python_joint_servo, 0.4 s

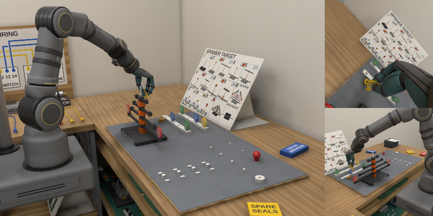R joints -26 12 10 106 -40 37 63, 473 232 139, 0 0 -100, 100 0 0, 0, tips 12 33 104, 20 44 106, 6 46 105. Torso joints 492. Base. Camera -5 -1045 487, 38 88 -29, 91 -41 -4
arm.servo_j([-0.458, 0.207, 0.178, 1.854, -0.693, 0.649, 1.095])
arm.gripper.move(0.000)
arm.move_thumb(0.012, 0.033, 0.104)
arm.move_index(0.020, 0.044, 0.106)
arm.move_middle(0.006, 0.046, 0.105)
torso.move(0.492)
base.move(0.000, 0.000, 0.000)

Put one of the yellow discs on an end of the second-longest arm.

arm.servo_j([-0.495, 0.030, 0.211, 2.050, -0.678, 0.679, 1.170])
arm.move_thumb(0.014, 0.046, 0.099)
arm.move_index(0.018, 0.037, 0.103)
arm.move_middle(0.005, 0.042, 0.102)
